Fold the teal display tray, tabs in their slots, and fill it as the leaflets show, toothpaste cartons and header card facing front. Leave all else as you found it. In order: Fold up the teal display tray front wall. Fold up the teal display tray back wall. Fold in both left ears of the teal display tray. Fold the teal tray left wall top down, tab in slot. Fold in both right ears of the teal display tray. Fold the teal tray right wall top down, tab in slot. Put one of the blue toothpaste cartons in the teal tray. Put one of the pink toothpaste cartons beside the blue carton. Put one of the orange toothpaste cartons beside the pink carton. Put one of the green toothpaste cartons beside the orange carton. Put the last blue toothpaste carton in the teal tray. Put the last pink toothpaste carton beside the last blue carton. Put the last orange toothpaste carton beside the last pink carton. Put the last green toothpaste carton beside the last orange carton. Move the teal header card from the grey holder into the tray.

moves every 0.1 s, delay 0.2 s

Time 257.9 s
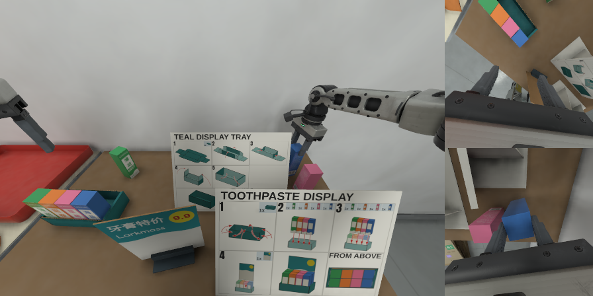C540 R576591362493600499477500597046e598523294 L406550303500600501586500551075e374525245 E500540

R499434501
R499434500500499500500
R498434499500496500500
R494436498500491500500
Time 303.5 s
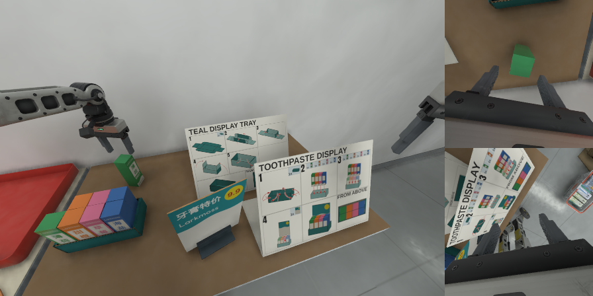C540 R600550302500600500587500450075e631527245 L407594356500600500401500510075e396526286 E500540

L495518495500499500500
L496524496
L499523499
L500518500
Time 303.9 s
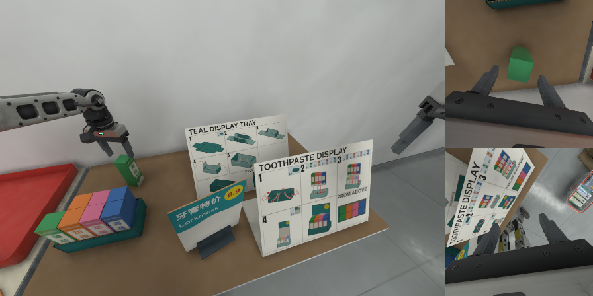C540 R600550302500600500587500450075e631527245 L406600355500600500400500510075e396528286 E500540

L500511500
L500505500
hold
hold
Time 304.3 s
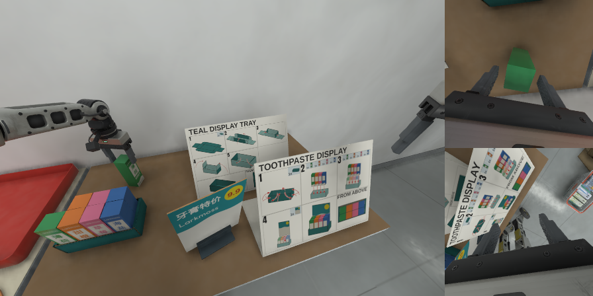C540 R600550302500600500587500450075e631527245 L405606355500600500400500510075e396531286 E500540

L500500500500500500466
hold
hold
hold
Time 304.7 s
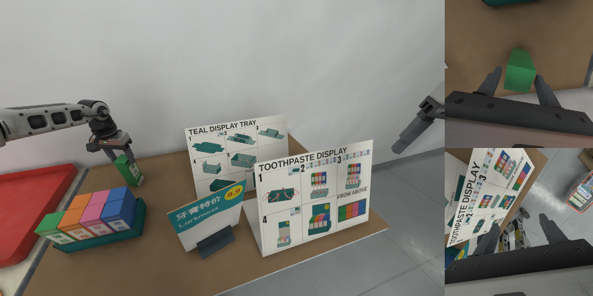C540 R600550302500600500587500450075e631527245 L405606355500600500400500510046e396531286 E500540

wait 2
L500489499
L499476498500502500500
L497463494501506500500
L494456487500510499500
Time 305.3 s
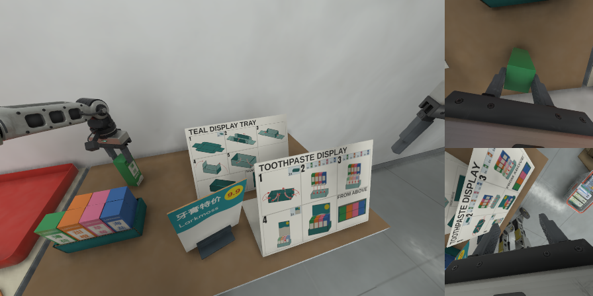C540 R600550302500600500587500450075e631527245 L405603354500600500400500510046e396530286 E500540

L490455481500515499500
L488457475499520498500
L485460468499525498500
L482462463498529498500
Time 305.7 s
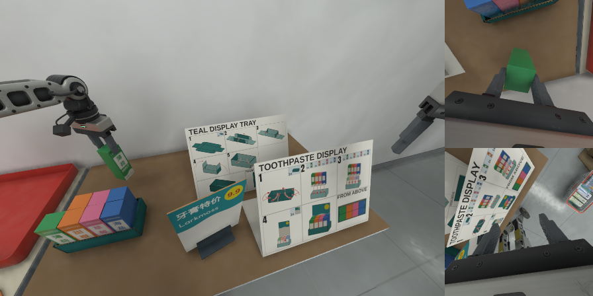C540 R600550302500600500587500450075e631527245 L402585348501600500404501528046e390524279 E500540

L480465458498533498500
L479468455498536498500
L478472454497537498500
L477475454496536498500
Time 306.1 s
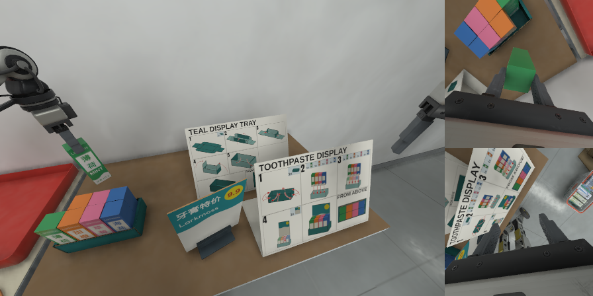C540 R600550302500600500587500450075e631527245 L393568329503600497430505571046e379521261 E500540

L480482460497532499500
L484491468498525499500
L491499480498516499500
L496504491498508500500
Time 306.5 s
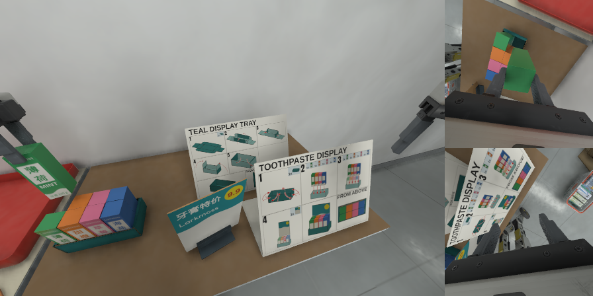C540 R600550302500600500587500450075e631527245 L385560313502600492469508595046e375525248 E500540

L499504497
hold
L500500500
hold
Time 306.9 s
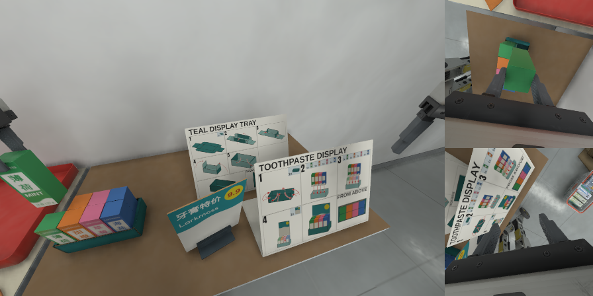C540 R600550302500600500587500450075e631527245 L384562310502599490476510596046e374526246 E500540

L500502501
L500513501
L500525501
L501532500
L502534499
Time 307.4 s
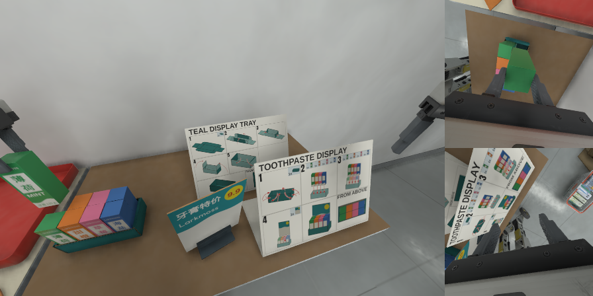C540 R600550302500600500587500450075e631527245 L384564310502600490476510596046e374526246 E500540

L503535499
L503535499
L502533499
L501530499
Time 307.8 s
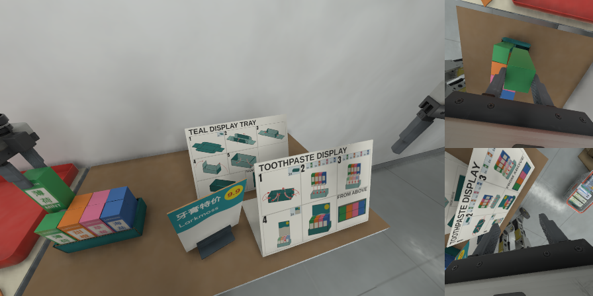C540 R600550302500600500587500450075e631527245 L385579310502599490476510596046e374529245 E500540

L501528499
L501527500e501500501
L500527500e502500503
L500525500e502501503
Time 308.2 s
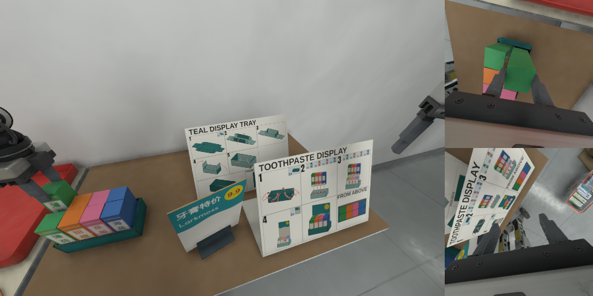C540 R600550302500600500587500450075e631527245 L385592310502599490476510596046e374531244 E500540

L500518500e501501502
L500510500e500500501
L500506500e500500500
L500506500e500500501
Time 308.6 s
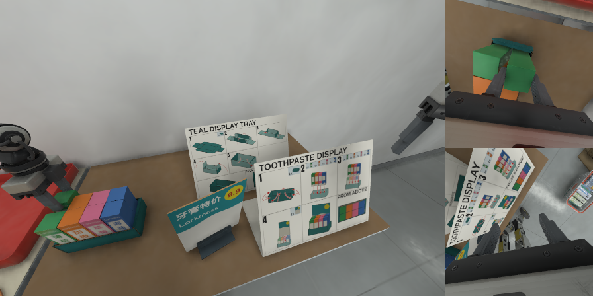C540 R600550302500600500587500450075e631527245 L385603310502599490475510596046e374531246 E500540

Le500500500
hold
hold
hold
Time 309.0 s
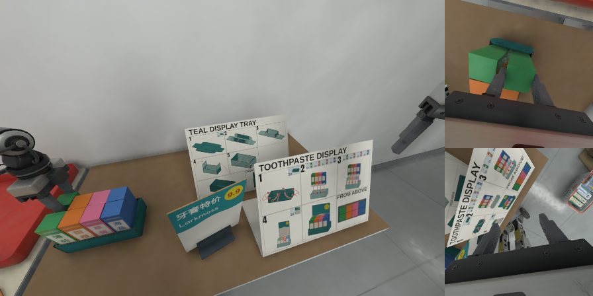C540 R600550302500600500587500450075e631527245 L385605310502600490476510596046e374532246 E500540

L500501500500500500510
L500501500500500500508
hold
hold
hold
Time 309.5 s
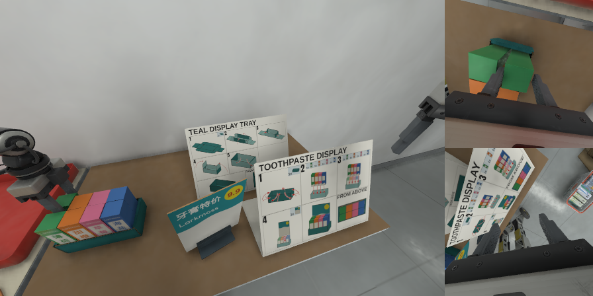C540 R600550302500600500587500450075e631527245 L385605310502599490476510596054e374532246 E500540

hold
L501487500
L503472500
L509462499
L517460498501499500500
L529463496501498500500
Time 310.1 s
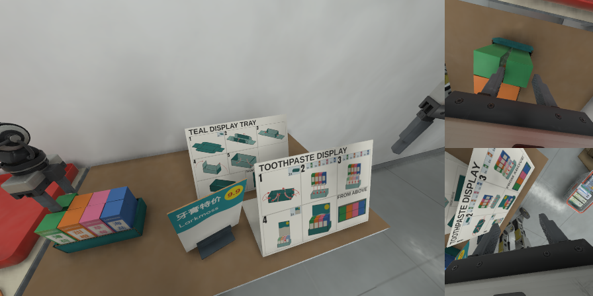C540 R600550302500600500587500450075e631527245 L386598310502600490476510596054e374531245 E500540

L540469495501497500496
L551475494501497501500
L558480494501497501496e504488516
L562485493501496500500e506485522
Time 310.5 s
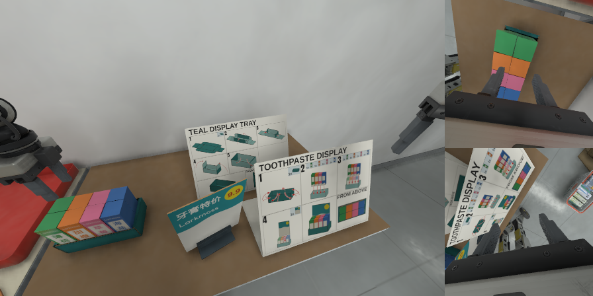C540 R600550302500600500587500450075e631527245 L397584308502600492473508596050e374530244 E500540

L563488493501496500496e509483528
L564489493502496500500e513481533
L564488493502496500496e518477537
L564489493502496500500e524475541
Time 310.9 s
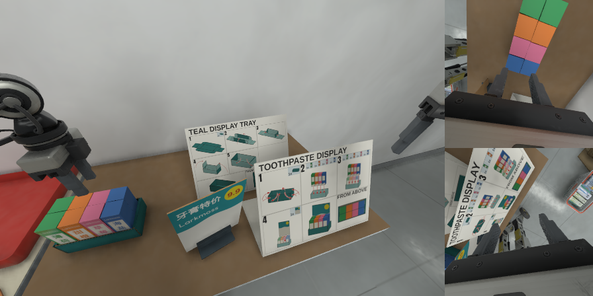C540 R600550302500600500587500450075e631527245 L426576305500600495467505594042e378522257 E500540

L564489493502497500496e530474543
L565489493501497499500e536474543
L565488493501496499500e543474542
L565489493502496500500e549474539
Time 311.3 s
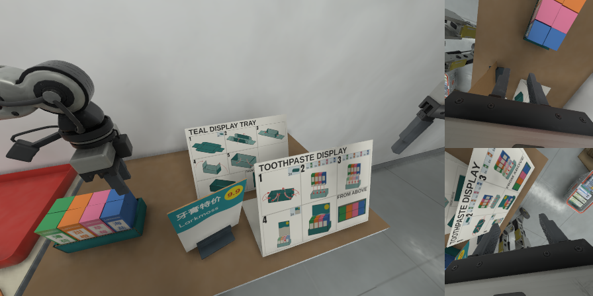C540 R600550302500600500587500450075e631527245 L450572302499600498463502593034e386514270 E500540

L565489493502496500500e555476535
L565491493502496499500e560480530
L562494494502496499497e558483524
L545499495
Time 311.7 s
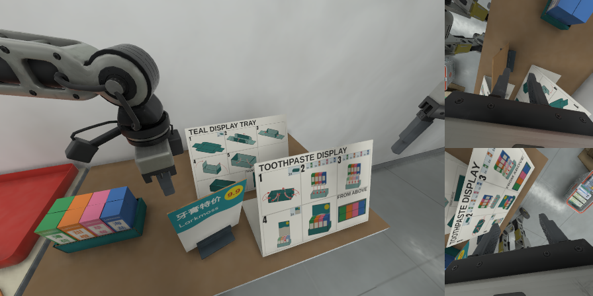C540 R600550302500600500587500450075e631527245 L480566299498600500457499590034e413500290 E500540

L525502498
L509503500500499499500
hold
hold
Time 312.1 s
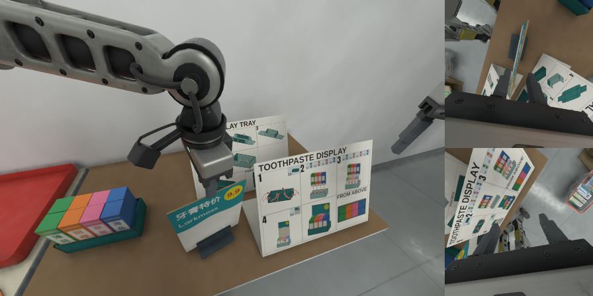C540 R600550302500600500587500450075e631527245 L496566297498600502454498589031e426498295 E500540

L501500500
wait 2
L500510500
L500519500
L500524500
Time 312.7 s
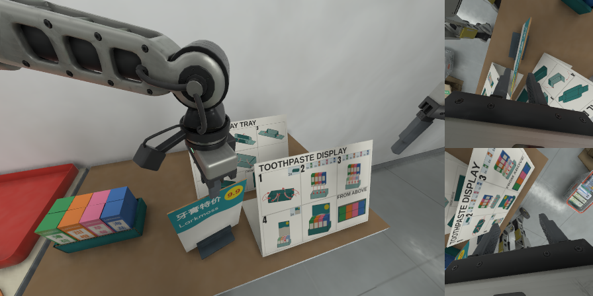C540 R600550302500600500587500450075e631527245 L496567297499600502454498589031e426498295 E500540

L500522500
L500517499
L500510500
L500505500
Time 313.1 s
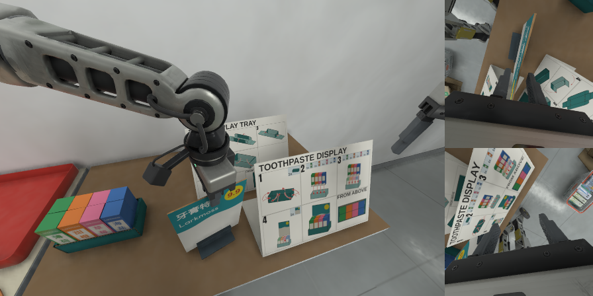C540 R600550302500600500587500450075e631527245 L496576297499600502454498589031e427503297 E500540

hold
hold
L500500500501500500469
hold
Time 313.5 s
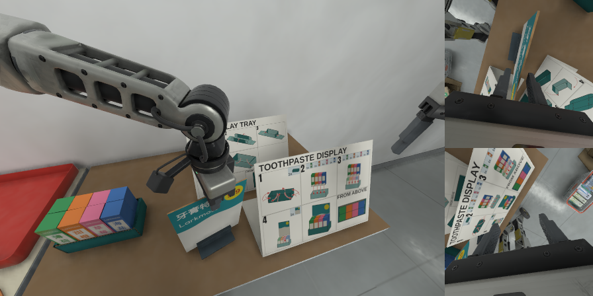C540 R600550302500600500587500450075e631527245 L496578297499600502454498589031e428503298 E500540

L500500500500500500500
hold
hold
hold
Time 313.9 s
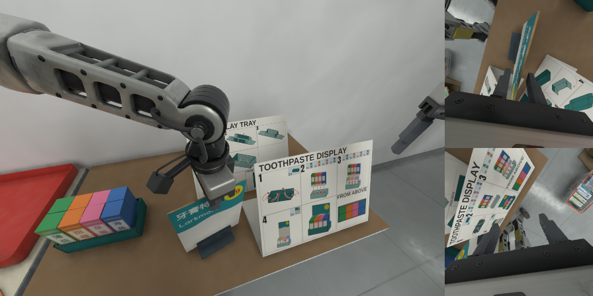C540 R600550302500600500587500450075e631527245 L496578297499600503454497589031e428503298 E500540

hold
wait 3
L500487500
L500472500
L499456501
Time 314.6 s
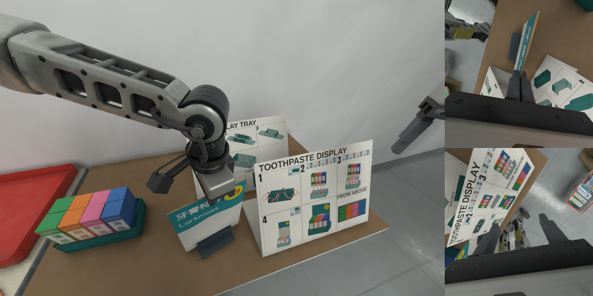C540 R600550302500600500587500450075e631527245 L496578296499600502454498589002e427503297 E500540

L496446502e491477484
L488447503500501500500e485480482
L477453506499502500500e476488482
L463462510499503500500
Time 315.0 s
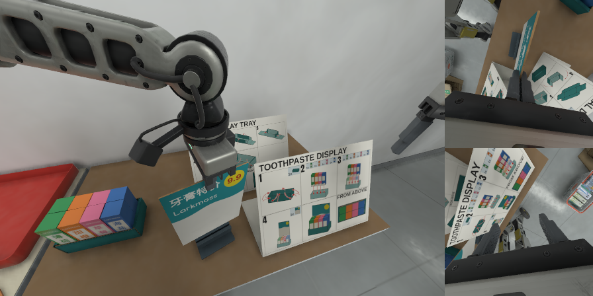C540 R600550302500600500587500450075e631527245 L496561297499600503454497589002e425496293 E500540

L453469513499503500500
L446477515499503500500
L442483516498504500500
L441487517498504500500
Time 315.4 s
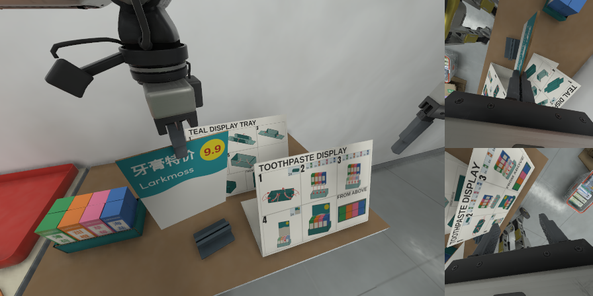C540 R600550302500600500587500450075e631527245 L481544301500600502457498590002e411494285 E500540

L440488517499504500500e468515476
L440488517499504500500e473513476
L440488517499504501500e478512478
L441489517499504501500e483506479
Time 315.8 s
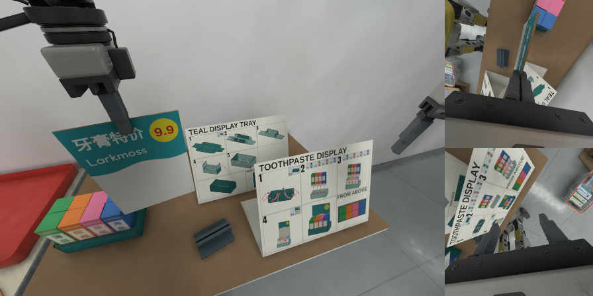C540 R600550302500600500587500450075e631527245 L453537308501600499463501593002e392503272 E500540

L441489517499504500500e487498477
L440490517499504500500e492492478
L440493517499504501500e495493483
L442501517499504501500e495501491
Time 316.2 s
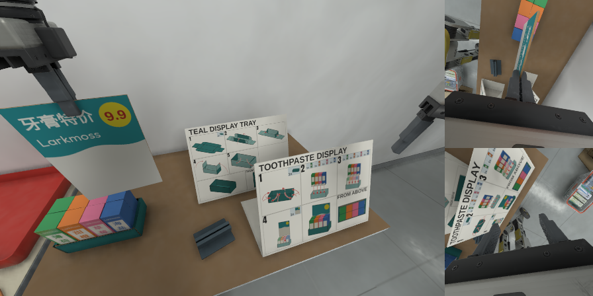C540 R600550302500600500587500450075e631527245 L432532314502600497468503595002e387504265 E500540

L446512515499504501500e494509496
L460523512
L475531508500501501500
L488542505500501501500
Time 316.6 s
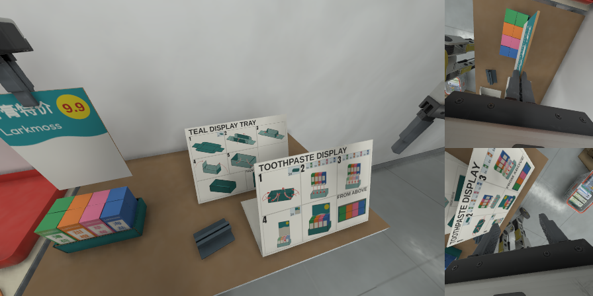C540 R600550302500600500587500450075e631527245 L405533322502600495474505597002e384506260 E500540

L495550502
L498546501
L499534500
L500518500
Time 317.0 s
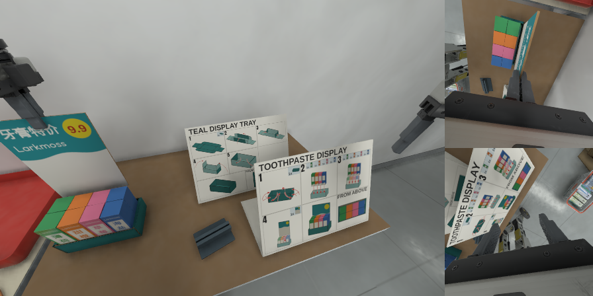C540 R600550302500600500587500450075e631527245 L400549323501600495475505597002e381512259 E500540

hold
hold
hold
L502506495
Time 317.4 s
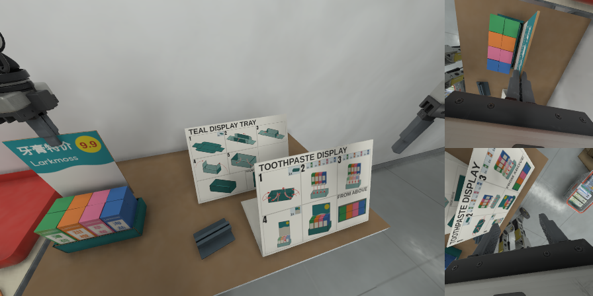C540 R600550302500600500587500450075e631527245 L400558323501600495475505597002e379515258 E500540

L503513490
L502518490e495506490
L502519493501500500500e496504491
L502521495502500500500e496507492
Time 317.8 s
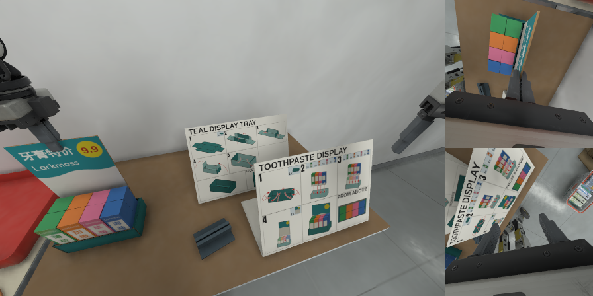C540 R600550302500600500587500450075e631527245 L401562321501600495475505597002e378517256 E500540

L501523496503500501500
L501525495503500501500
L501524495
L501518496502500500500
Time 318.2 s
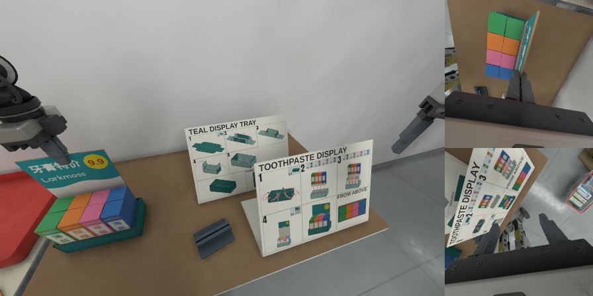C540 R600550302500600500587500450075e631527245 L402571319500600498475502597002e377520252 E500540

L500511497502500500500
L501507498
L501507498501500500500
hold
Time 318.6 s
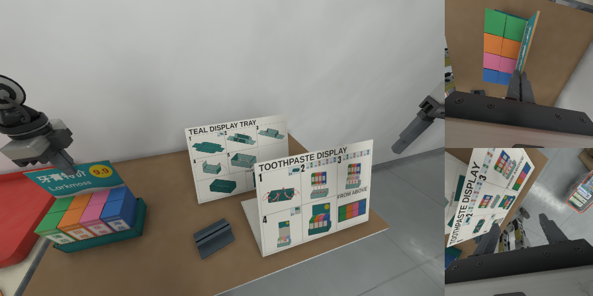C540 R600550302500600500587500450075e631527245 L402578317500600501475499597002e375524249 E500540

hold
hold
L500501500500500500517
hold
hold
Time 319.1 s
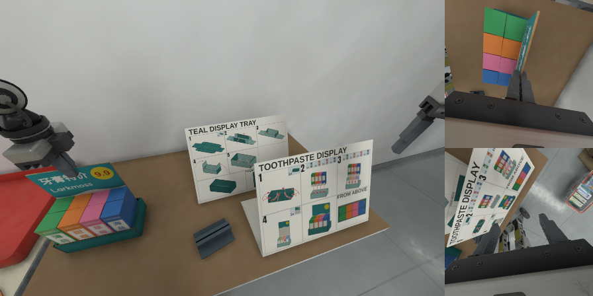C540 R600550302500600500587500450075e631527245 L402579317500600502475498597002e375524249 E500540

hold
hold
hold
L499484500500500500524
L500469499500500500540
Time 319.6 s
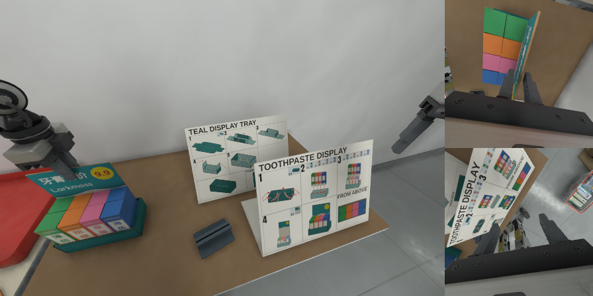C540 R600550302500600500587500450075e631527245 L402580317500600502475498597019e375525249 E500540

L502465495500500500540
L503470489500500500522
L504477480
L507483471500500501513
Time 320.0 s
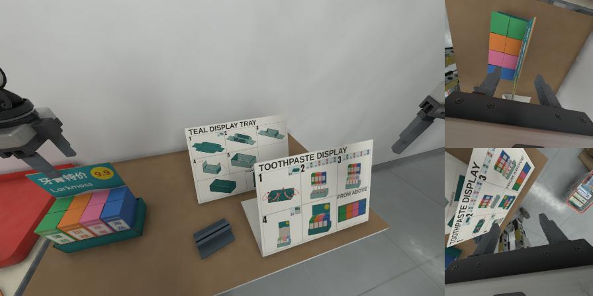C540 R600550302500600500587500450075e631527245 L402568315500600502475498597076e375523248 E500540

L508487466
L508489468
L505493480
hold
